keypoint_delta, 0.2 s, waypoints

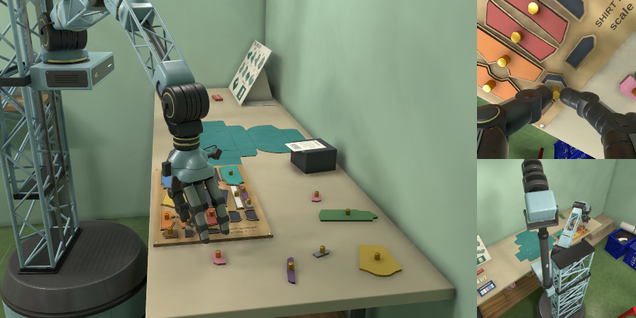R -118 534 1011, -1 100 -1, 67 0 -74, 6, tips 0 -16 176, 30 95 176, 0 13 178, -30 98 175. Base. Camera 582, 0 36 93, 100 0 0

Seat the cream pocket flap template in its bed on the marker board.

R500515500505500495496500505t500507497i500501500m500485494r500501499 B500500500
